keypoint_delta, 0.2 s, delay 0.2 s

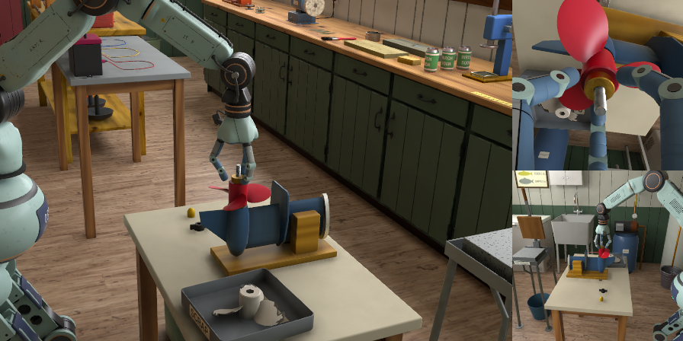R -28 560 1402, 1 100 1, 100 -1 9, 43, tips 0 -29 147, 26 15 147, -25 15 147. Base. Camera 796, 1 36 93, 100 -3 0

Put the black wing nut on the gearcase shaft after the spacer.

R498445508492499497506499500t500496500i503502500m496502500 B500500500
